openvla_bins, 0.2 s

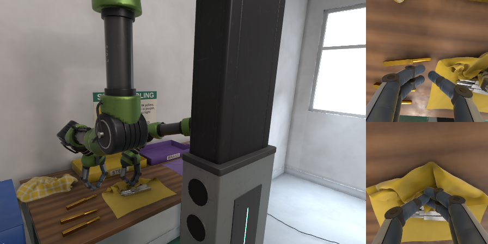R -235 273 977, -4 98 20, 75 -11 66, 0, tips 0 -4 143, 12 3 146, -12 4 146. L -353 253 873, -3 98 21, 75 -11 66, 5, tips 0 11 145, 12 -12 146, -12 -11 147. Base. Camera 1344, 4 -98 -21

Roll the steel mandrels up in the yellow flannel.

129 131 128 128 128 128 0 128 139 122 128 117 123 128 116 123 128 128 128 128 128 128 5 128 131 130 128 129 129 128 127 129 128 128 128
